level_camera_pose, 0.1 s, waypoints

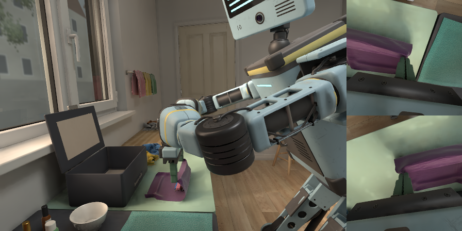R 17 315 884, 0 100 0, -15 0 -99, 2. L -13 314 681, 0 100 0, -17 0 -99, 2. Base. Camera 389, -1 14 99, 100 5 0
R504579471500600500485500401002 L497579420500600500483500401002 B500500500

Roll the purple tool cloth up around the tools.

R501583471500600500485500401002 L493583421501600500483500401001
